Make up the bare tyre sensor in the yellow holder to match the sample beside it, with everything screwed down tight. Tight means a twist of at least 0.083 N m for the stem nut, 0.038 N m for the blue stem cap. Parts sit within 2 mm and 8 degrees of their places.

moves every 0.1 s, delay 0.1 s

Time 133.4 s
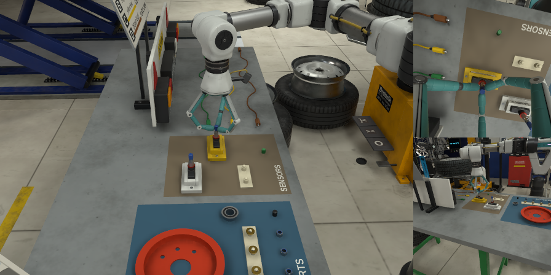C535 R504656472500600500479500402013t500487667i511507667m488506668e581580517

R501498499500432500500i501500500
R501498499501432500500t500499500
R501498499501431501500
R500498499500431501500
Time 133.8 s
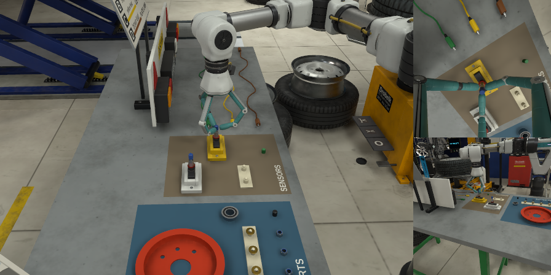C535 R504656473500600500558500418015t500486667i512507667m488507668e581581517

R501498499500432500500
R501499499500432500500e500498500
R501499498500432500500
R500498498500431500500
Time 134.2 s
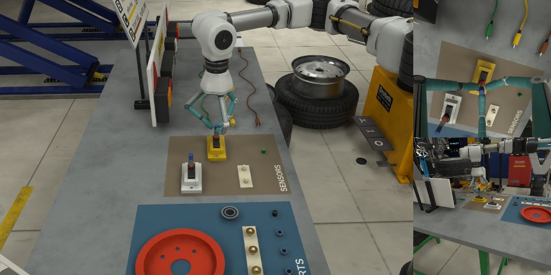C535 R504656473500600500599500488015t500486667i512507667m488507668e581581517

R501498498500431500500
R501499499500431500500
R501499499500432500500
R501498499500432500500
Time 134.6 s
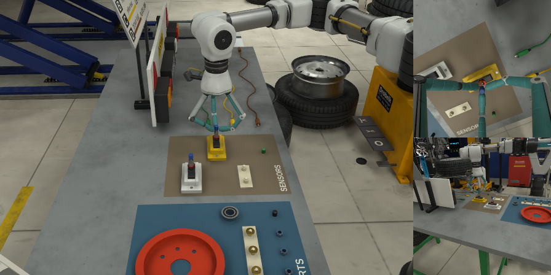C535 R504656472500600500575500566015t500486667i512507667m488507668e581581517

R501498498500432500500e500499500
R501499498500431500500
R501498498500431500500
R501498499500432500500
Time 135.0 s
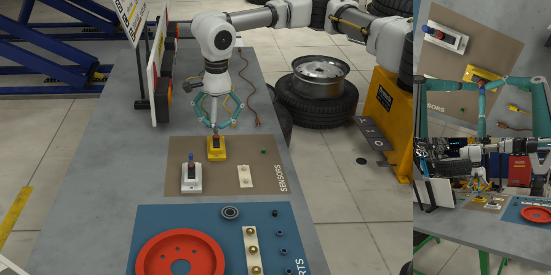C535 R504655472500600500502500600015t500486667i512507667m488507668e581581517

R501498499500432500500
R502499499500432500500e502497501
R502499499500431500500
R502498499500431500500
